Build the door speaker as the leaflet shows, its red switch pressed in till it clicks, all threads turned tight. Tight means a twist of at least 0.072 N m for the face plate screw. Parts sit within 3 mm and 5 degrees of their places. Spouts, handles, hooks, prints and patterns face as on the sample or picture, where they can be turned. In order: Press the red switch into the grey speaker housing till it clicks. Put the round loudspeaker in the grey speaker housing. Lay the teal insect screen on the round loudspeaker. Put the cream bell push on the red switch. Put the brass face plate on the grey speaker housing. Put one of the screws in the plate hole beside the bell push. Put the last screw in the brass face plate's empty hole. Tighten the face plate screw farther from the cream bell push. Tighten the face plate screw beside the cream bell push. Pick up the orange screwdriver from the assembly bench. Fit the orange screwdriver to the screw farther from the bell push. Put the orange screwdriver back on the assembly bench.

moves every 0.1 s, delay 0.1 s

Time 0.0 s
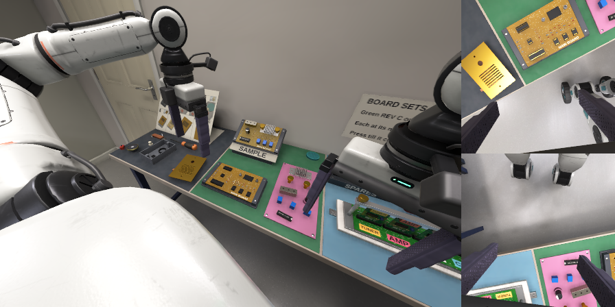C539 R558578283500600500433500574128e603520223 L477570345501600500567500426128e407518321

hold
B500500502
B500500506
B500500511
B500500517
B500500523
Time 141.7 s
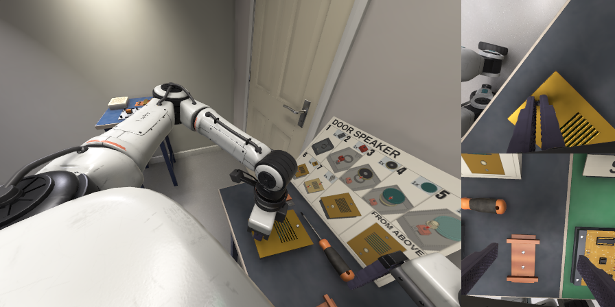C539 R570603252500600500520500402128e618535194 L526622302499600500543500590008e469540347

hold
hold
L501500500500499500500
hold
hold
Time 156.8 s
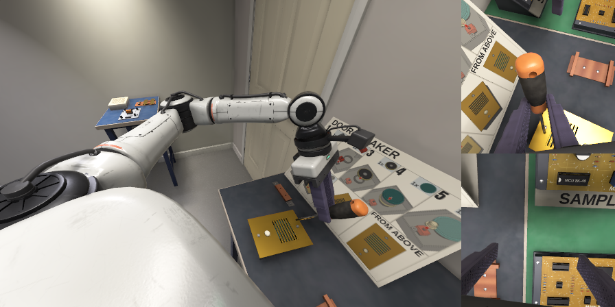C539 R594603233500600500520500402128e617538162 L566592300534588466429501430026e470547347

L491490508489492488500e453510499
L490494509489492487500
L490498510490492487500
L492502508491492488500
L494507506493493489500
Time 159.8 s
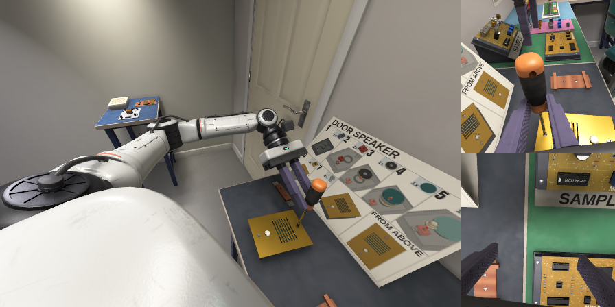C539 R594603233500600500520500402128e617538162 L558594308537553424410500456026e459562345

L500492499
L500491500
L500494500
hold
hold
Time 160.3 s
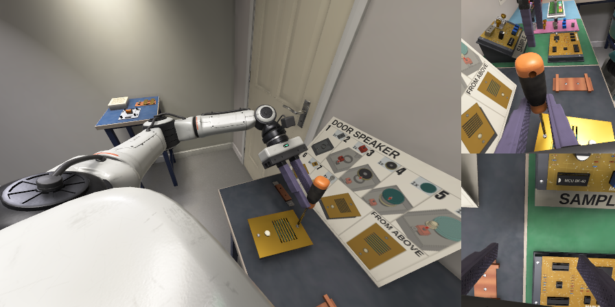C539 R594603233500600500520500402128e617538162 L558591307540554426412500452026e457561346

hold
L496497499
L490495497
L478492493500501500500
L465491489500503500500
L455492488500504500500
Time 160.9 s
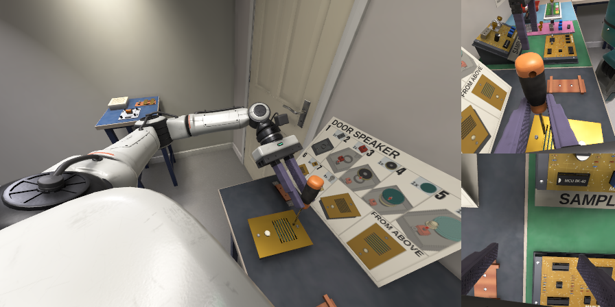C539 R594603233500600500520500402128e617538162 L551588305539555426412500453026e452560345

L452495489499505500500
L456502492499505500500e463489491
L464508495499504500500
L476510497
L487510498
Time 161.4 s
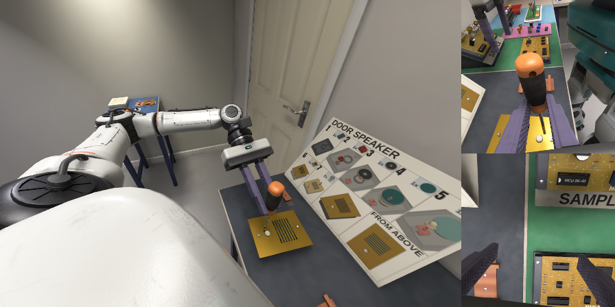C539 R594603233500600500520500402128e617538162 L529589301535554423409500459026e432555342

L495506500500501500500
hold
L500501500
hold
L500500500
hold
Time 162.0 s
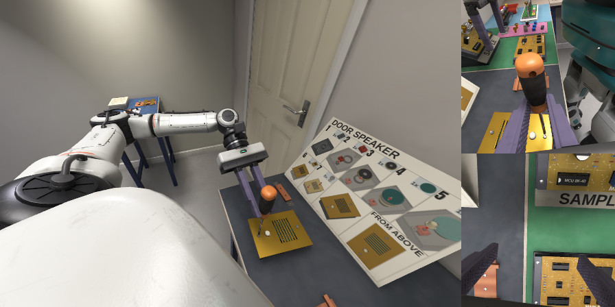C539 R594603233500600500520500402128e617538162 L527591301534554423408500460026e430555340

hold
L500502501
L501503501
L501504500
L500505500
L500506500
L500506500500501500500
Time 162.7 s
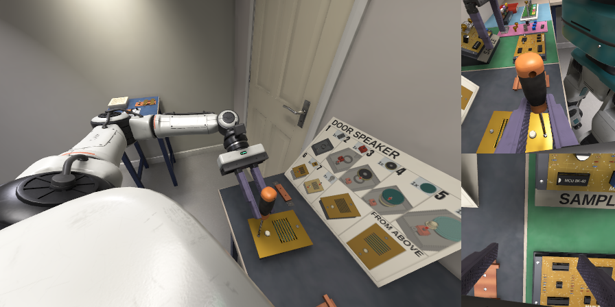C539 R594603233500600500520500402128e617538162 L527593301534554423408500460026e430555340

L500505500500506500500
L500505500500512501500
L500505500501515501500
L499505499501515500500
L499505499501514500500
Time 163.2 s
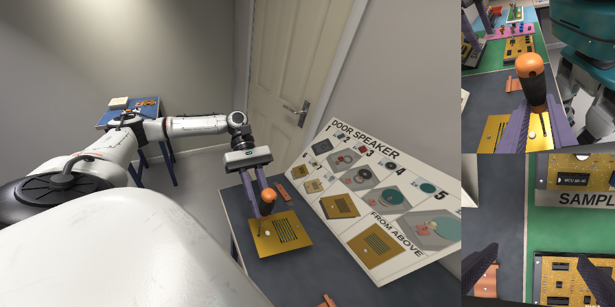C539 R594603233500600500520500402128e617538162 L527594301522553418403500474026e438559343

L499505499501515500500
L499505500501516500500e530503505
L499505500501514500500
L499504500501509500500
L499503500
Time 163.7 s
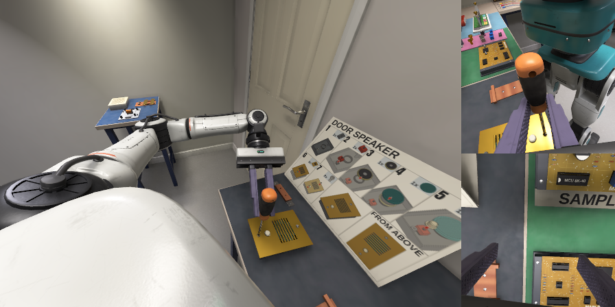C539 R594603233500600500520500402128e617538162 L527594301500554416400500500026e453561345

L499500500501498500500
L499496500501496500500
L500492500501497500500
L500490500
hold
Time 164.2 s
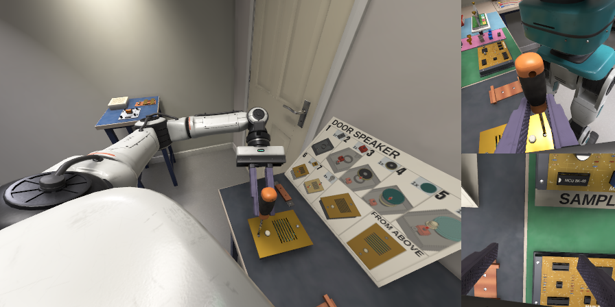C539 R594603233500600500520500402128e617538162 L527592301501555416400500499026e452560345

L500498500
L500500500499500500500
hold
L501499500
L503494499
